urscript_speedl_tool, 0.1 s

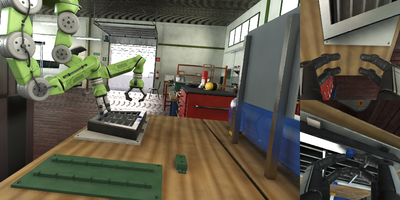R -214 221 1123, 32 95 4, -30 6 95, 13, tips 18 -14 131, 18 15 131, -18 6 130, -18 -6 130. L -81 189 1389, -2 100 0, -100 -2 6, 42, tips 18 29 130, 18 -29 131, -18 -29 131, -18 29 131. Base. Camera 288, 1 12 99, 100 -8 0

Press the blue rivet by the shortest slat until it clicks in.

speedl(in_tool([0.000, 0.000, 0.000, 0.00, 0.00, 0.00]), a=5) # right
rq_move(255) # right
set_thumb([0.001, 0.020, -0.012]) # right
set_index([0.000, -0.020, -0.013]) # right
set_middle([0.000, -0.020, -0.010]) # right
set_ring([0.000, 0.015, -0.010]) # right
speedl(in_tool([0.000, 0.000, 0.000, 0.00, 0.00, 0.00]), a=5) # left
rq_move(170) # left
set_thumb([0.000, 0.000, 0.000]) # left
set_index([0.000, 0.000, 0.000]) # left
set_middle([0.000, 0.000, 0.000]) # left
set_ring([0.000, 0.000, 0.000]) # left
set_base([0.000, 0.000, 0.00])
